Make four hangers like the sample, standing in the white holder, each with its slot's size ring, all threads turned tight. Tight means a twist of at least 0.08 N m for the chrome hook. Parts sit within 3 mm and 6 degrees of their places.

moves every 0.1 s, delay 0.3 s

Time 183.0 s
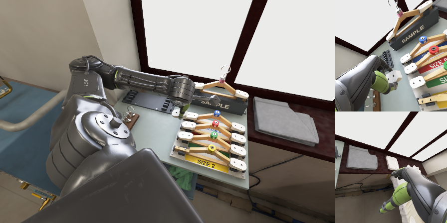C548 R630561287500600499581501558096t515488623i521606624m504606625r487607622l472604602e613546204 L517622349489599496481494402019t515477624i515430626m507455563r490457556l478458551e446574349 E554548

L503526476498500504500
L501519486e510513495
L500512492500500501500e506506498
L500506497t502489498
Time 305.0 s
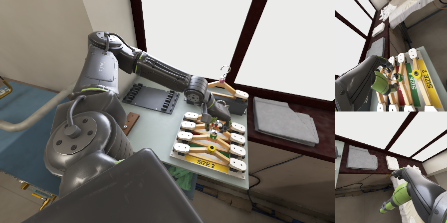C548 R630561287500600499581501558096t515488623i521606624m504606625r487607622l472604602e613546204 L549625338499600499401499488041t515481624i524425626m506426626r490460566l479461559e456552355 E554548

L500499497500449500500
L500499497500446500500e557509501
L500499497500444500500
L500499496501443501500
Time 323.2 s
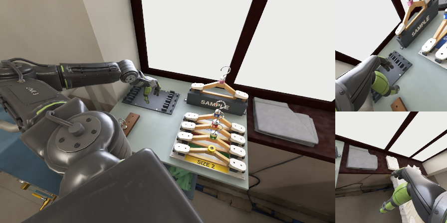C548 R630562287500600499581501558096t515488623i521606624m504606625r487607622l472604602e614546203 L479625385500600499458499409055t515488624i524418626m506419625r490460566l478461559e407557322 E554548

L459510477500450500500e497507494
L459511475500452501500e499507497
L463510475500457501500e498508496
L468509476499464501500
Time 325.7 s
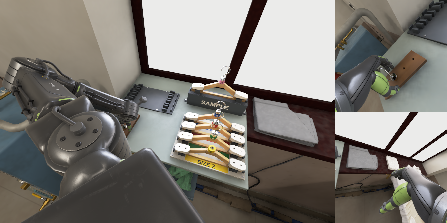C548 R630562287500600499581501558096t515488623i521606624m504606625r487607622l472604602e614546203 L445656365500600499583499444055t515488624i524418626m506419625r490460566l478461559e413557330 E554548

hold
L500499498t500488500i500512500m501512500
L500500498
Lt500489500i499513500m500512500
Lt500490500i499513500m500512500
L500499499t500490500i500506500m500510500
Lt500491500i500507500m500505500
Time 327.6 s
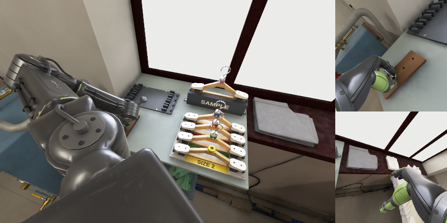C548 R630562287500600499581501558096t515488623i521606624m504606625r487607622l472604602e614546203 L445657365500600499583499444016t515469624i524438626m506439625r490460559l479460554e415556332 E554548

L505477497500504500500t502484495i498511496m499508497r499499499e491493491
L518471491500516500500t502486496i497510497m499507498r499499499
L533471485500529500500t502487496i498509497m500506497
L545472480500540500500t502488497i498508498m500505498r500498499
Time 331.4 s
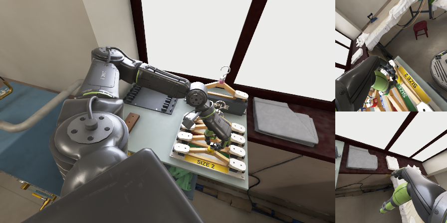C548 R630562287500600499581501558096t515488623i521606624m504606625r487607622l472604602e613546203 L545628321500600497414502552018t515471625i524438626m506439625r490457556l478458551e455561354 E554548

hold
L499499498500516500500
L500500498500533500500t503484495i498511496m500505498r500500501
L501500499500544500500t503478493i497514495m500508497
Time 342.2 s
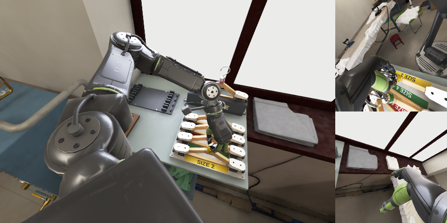C548 R630562287500600499581501558096t515488623i521606624m504606625r487607622l472604602e613546204 L545630322499600499470501595016t515470624i525438626m506439625r490457556l478458551e473553357 E554548

L499499498501556500500t503476492i497515495m500509497e550499489
L499499498501555500500t503479493i497514495m500508497
L499499499501555500500t503477492i497515495m499508496e540497486
L499499499501555500500t503475491i497516494m499509496e537491486
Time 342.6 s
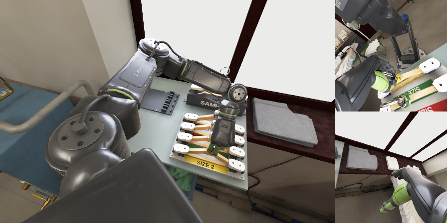C548 R630563287500600499581501558096t515488623i521606624m504606625r487607622l472604602e613546203 L544631321500600499552501585016t515470624i524438626m506439625r490457556l478458551e493555353 E554548

L498499499501555500500t502474490e531488486
L498499500501556500500
L499499500501551500500t502475491e516491491
L499499500500542500500
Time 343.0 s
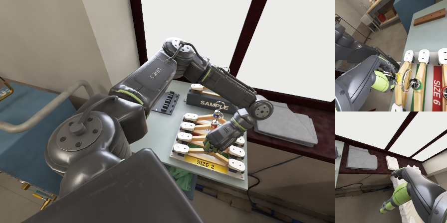C548 R630563287500600499581501558096t515488623i521606624m504606625r487607622l472604602e613546203 L544631321499600499598501519016t515470624i524438626m505440625r490457556l478458551e508552348 E554548

L499499500500528500500
L499499499500513500500
Lt502483495i498512496m501505498
L499499500t501484495
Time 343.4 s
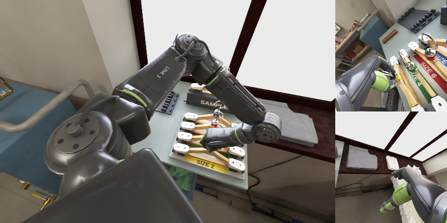C548 R630562287500600499581501558096t515488623i521606624m504606625r487607622l472604602e613546204 L544631321499600499590500457016t515470624i524438626m505440625r490457556l478458551e513549345 E554548

R499499499
Lm500505498
hold
L499500499t501482494
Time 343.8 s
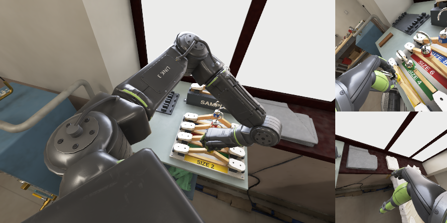C548 R630562287500600499581501558096t515488623i521606624m504606625r487607622l472604602e613546203 L544631321499600499589501455017t515470624i524438626m506439625r490457556l478458551e513548345 E554548

L499501499
hold
Lt502478493i498515495m500507497
Lt502475491i498516494m499509496
Lt502479493i498513496m500507497
L499500499t501493498i498504499m500502499
L499499499t500501500i499498500m500499500
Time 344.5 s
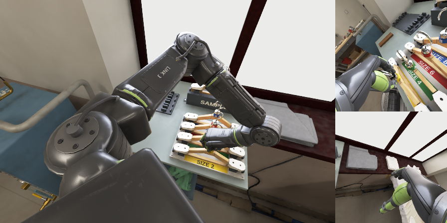C548 R630562287500600499581501558096t515488623i521606624m504606625r487607622l472604602e613546204 L544631321499600499589501455016t515470624i525438626m506440625r490457556l478458551e513549345 E554548

Lt500503500i499497500m500497500
Lt500505500i500495500m500495500
L499497499t500512500i500487499m500487500r500502504l500502504
L499494499t500508500i500490499l500501503
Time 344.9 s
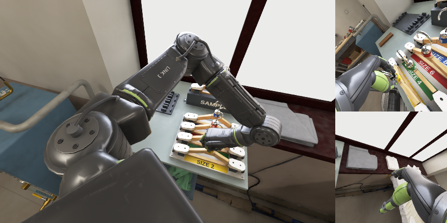C548 R630562287500600499581501558096t515488623i521606624m504606625r487607622l472604602e613546203 L544631321499600499589501455021t515472624i524436626m506438625r490457556l478458551e513549345 E554548

L499491499500498500500i500494499m500493500r500502507l501502505
L500490498500494500500i500499500r500500504l500500503e501493499
L500491497500484499500i500501500r500500504l500500503
L501493497500472499500l500500502
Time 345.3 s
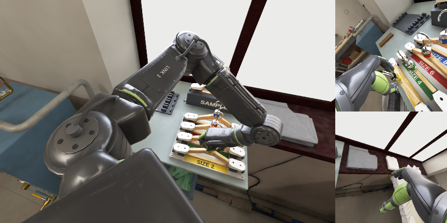C548 R630562287500600499581501558096t515488623i521606624m504606625r487607622l472604602e613546203 L544629321499600499590500456041t515481624i524425625m506425625r490459560l478460555e512548345 E554548

L501496499500460500500r500500502
L501498500500451500500r500500502l501500501e488508507
L501500501500448500500l501500501
L500499501500447500500r500501501e477506511
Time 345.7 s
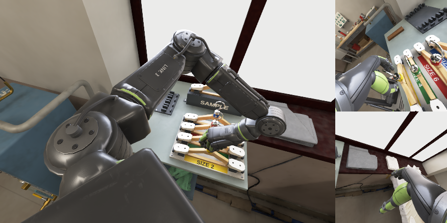C548 R630563287500600499581501558096t515488623i521606624m504606625r487607622l472604602e613546203 L544627320500600500600500495041t515481624i524426625m506425625r490459564l478460558e510549347 E554548

L500499501500446500500l500501501
L500499502500446499500e465503513
L499499502500447499500
L499498502500447499500e457500510
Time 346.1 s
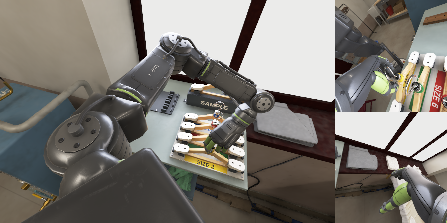C548 R630563287500600499581501558096t515488623i521606624m504606625r487607622l472604602e613546203 L545627320499600500572501569041t515481624i524426625m506425625r490460566l479461559e500551352 E554548

L499499501500447499500
L498499501500447500500e454497505
L497499501500446500500
L498499501500448499500e459492499
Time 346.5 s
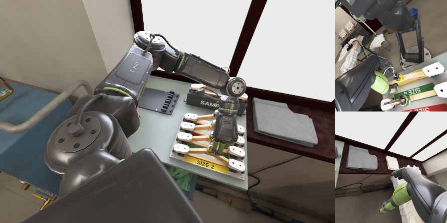C548 R630563287500600499581501558096t515488623i521606624m504606625r487607622l472604602e613546203 L546627321500600500499500600041t515481624i524426625m506425625r490460566l478461559e481551356 E554548

L498499499500458499500
L499498498500467500500
L499499499500472500500
L499499499500473500500
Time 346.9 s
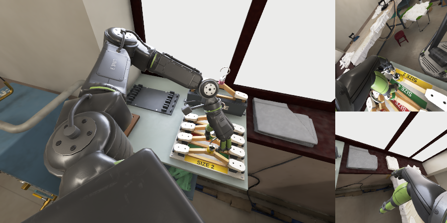C548 R630563287500600499581501558096t515488623i521606624m504606625r487607622l472604602e613546203 L545627322500600499431500572041t515481624i524426625m506425625r490460566l478461559e464548356 E554548

L498499498500473500500e490505498
L498499498500473500500
L498499499500473500500
L499498499501472500500
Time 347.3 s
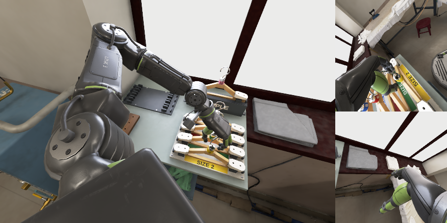C548 R630563287500600499581501558096t515488623i521606624m504606625r487607622l472604602e613546203 L544627322499600499407500538041t515481624i524426625m506425625r490460566l478461559e458547355 E554548

L499499499501467500500
L499499499500463500500
L500499498500459499500
L500499497500453499500e540511505
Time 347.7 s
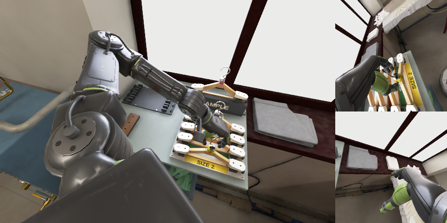C548 R630563287500600499581501558096t515488623i521606624m504606625r487607622l472604602e613546203 L544627322499600499400499495041t515481624i524426625m506425625r490460566l478461559e456552355 E554548

L499498497500448500500
L499498497501446500500e564513499
L500500496501449501500
L501503497501457501500
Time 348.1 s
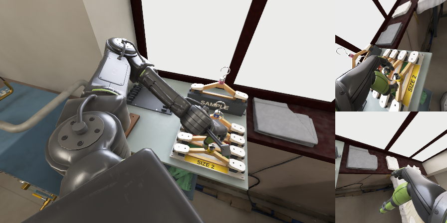C548 R630562287500600499581501558096t515488623i521606624m504606625r487607622l472604602e613546203 L543627322500600498427499432041t515481624i524426625m506425625r490460566l478461559e471557357 E554548

L501507497500468501500e535515491
L501509498500484501500e519508495
L500508500
L499505500
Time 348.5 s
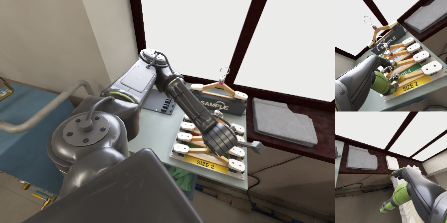C548 R630563287500600499581501558096t515488623i521606624m504606625r487607622l472604602e613546203 L543629321500600499482499402041t515481624i524426625m506425625r490460566l478461559e491564354 E554548

hold
hold
hold
hold
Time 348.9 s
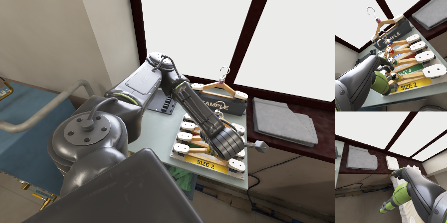C548 R630562287500600499581501558096t515488623i521606624m504606625r487607622l472604602e613546203 L544631321499600499486499401041t515481624i524426625m506425625r490460566l478461559e493565353 E554548

hold
L500498499
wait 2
L499500499t500497500i500503500m500503500
L499501499t500488500i500511500m500511500
L499501499i500511500m500511500
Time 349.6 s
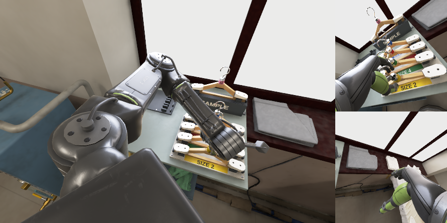C548 R630562287500600499581501558096t515488623i521606624m504606625r487607622l472604602e613546203 L544631321499600499486499401041t515481624i524426625m506425625r490460566l478461559e493565353 E554548

L499500499500503499500t500489500i500511500m500511500
L499500499500516499500t501497499i500502499m500502499
L499500500500532500500t502482494i498508497m500507497r500500498l501499498
L499500500500544500500t504467485i497515494m499513493r500500497e460481508
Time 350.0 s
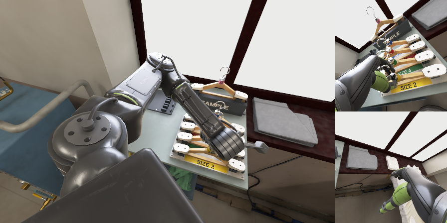C548 R630562287500600499581501558096t515488623i521606624m504606625r487607622l472604602e613546203 L544631321500600499484499401020t515471624i524436625m506437625r490460566l478461559e492566353 E554548

L500499500500551500500t505462480i497520492m499517491r500500497l501500497
L500499499500553500500t504463481r500500497l500500498
L500499499500553500500t504463481i497523491m500519491r500500497l500500498
L500499499500548500500r500500497l500500498e464483498
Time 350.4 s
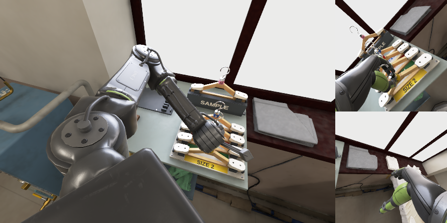C548 R630563287500600499581501558096t515488623i521606624m504606625r487607622l472604602e613546203 L544632321499600499430499428016t516467623i524436625m506438624r490460563l479460557e476559356 E554548

L500499500499543500500i496521492m499518492r500500497l501499498
L500499499499536500500t504466484i495518494m496517493l501499498
L500499499499527499500t504469486i495516494m496516493r500499497l500499498e503482500
L500499499500522499500t504471487i495515494m498514493l500500498
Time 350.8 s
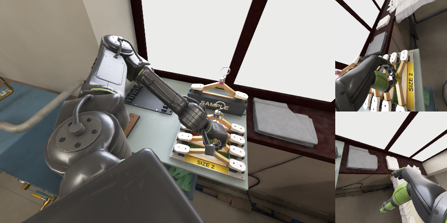C548 R630563287500600499581501558096t515488623i521606624m504606625r487607622l472604602e613546203 L544632321499600500400499495015t515468623i527438625m509437624r490460560l479460554e460552356 E554548

L500499499500520500500t504473489m500512495l500499498
L500499499500520501500t503474490i497514495r499499499e517480500
L501499500501519500500m500511495l500499499e513491500
L501500499501520500500r500499499e505507502
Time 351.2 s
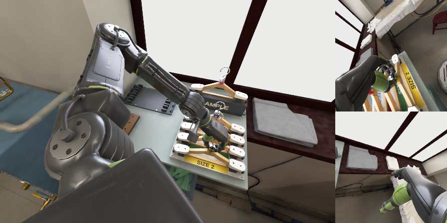C548 R630563287500600499581501558096t515488623i521606624m504606625r487607622l472604602e613546203 L544632321500600499405500531016t516468623i524437625m506438624r490459557l479459552e462544356 E554548

L500500498500523500500
L499499498500524500500t502473489i497515495r500498499e500522502
L499499498500524500500t502472488m499512494e502524502
L499499499500529500500
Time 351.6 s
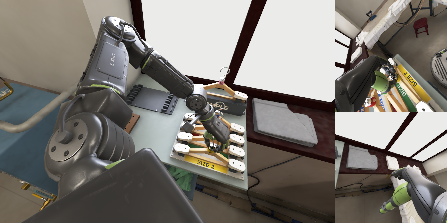C548 R630563287500600499581501558096t515488623i521606624m504606625r487607622l472604602e613546203 L545632322499600500419500559016t516469624i525437625m507438624r490458556l478458551e465545356 E554548

L499500499500541500500
L500500498500550500500i497516494
L501499497500553500500
L500499497500554500500e550504495
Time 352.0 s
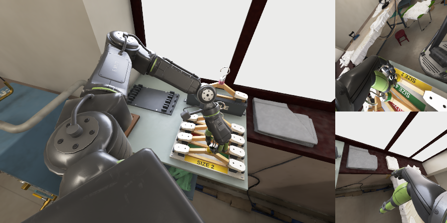C548 R630563287500600499581501558096t515488623i521606624m504606625r487607622l472604602e613546203 L545632322499600499455500589016t515468624i524437625m506438624r490457556l478458551e470553357 E554548

L500499498501555500500t503471488
L499499498501555500500e548499489
L499499498501554500500
L499499499501554500500e540496486
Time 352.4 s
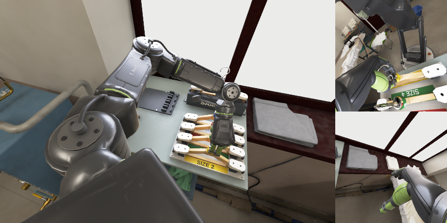C548 R630563287500600499581501558096t515488623i521606624m504606625r487607622l472604602e613546203 L545632321500600499534501594016t515468624i524437625m506438624r490457556l478458551e489555355 E554548

L499499499501554500500
L498499499501554500500e530490486
L498499500501554500500
L499499500501551500500e519488490
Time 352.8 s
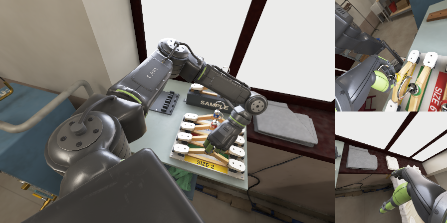C548 R630563287500600499581501558096t515488623i521606624m504606625r487607622l472604602e613546203 L544632320500600499592501540016t515468624i524437625m506438624r490457556l478458551e505554349 E554548

L499499500501541500500
L499499500500530500500
L498499500500515500500
hold
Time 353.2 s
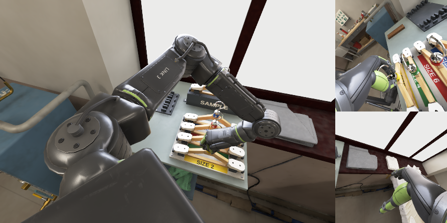C548 R630563287500600499581501558096t515488623i521606624m504606625r487607622l472604602e613546203 L544632321500600500594500467016t515468624i524437625m506438624r490457556l478458551e513549345 E554548

hold
L499499499t501482494i498510497m500508497
L500499499t500497499i500502499m500501499
Lt500502500i500498500m500498500
Lt500504500i500496500m500497500
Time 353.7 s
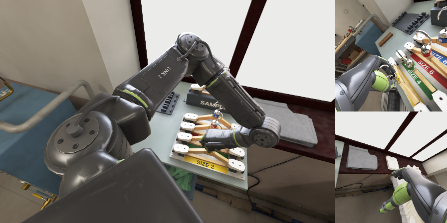C548 R630563287500600499581501558096t515488623i521606624m504606625r487607622l472604602e613546203 L544632321499600500589500455016t515469624i524437625m506438624r490457556l478458551e513549345 E554548

L499496499t500508500i500493500m500492500r500501501l500501501
L499494499t500511500i499490500m500488500r500501502
L499491499500498500500t500508500i499493500m500492500r500502506l501502505
L499489498500494500500m500497501r500501504l500501504
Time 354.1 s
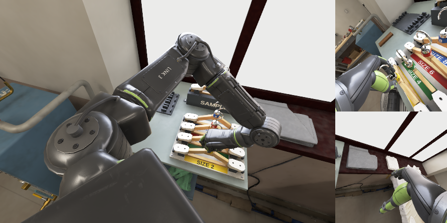C548 R630563287500600499581501558096t515488623i521606624m504606625r487607622l472604602e613546203 L544632321499600500589500455026t515473624i525432625m506434624r490457556l478458551e513549345 E554548

L499490498500483500500m500500501r500503504l501502504
L500493498500471500500r500501505l501502503e497500502
L500497498500459500500t500500501l501501503e493502504
L501498500500449500500r500499503
